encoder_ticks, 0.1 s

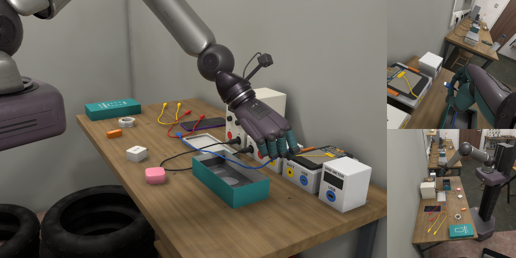R joints -8 63 -50 107 48 4 52, 467 -349 94, 33 -13 -94, -27 -96 4, 1, tips 18 35 106, 19 59 109, 6 45 62, -10 42 56, -22 42 51. Torso joints 791. Base. Camera -146 -692 408, 67 65 -35, 70 -72 0
1960,2760,1482,3260,2594,2092,2638,1,18,35,106,19,59,109,6,45,62,-10,42,56,-22,42,51,791,0,0,2048

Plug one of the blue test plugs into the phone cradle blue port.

1970,2857,1489,3197,2629,2104,2685,0,21,61,87,24,32,87,6,45,62,-11,43,56,-22,42,51,791,0,0,2048
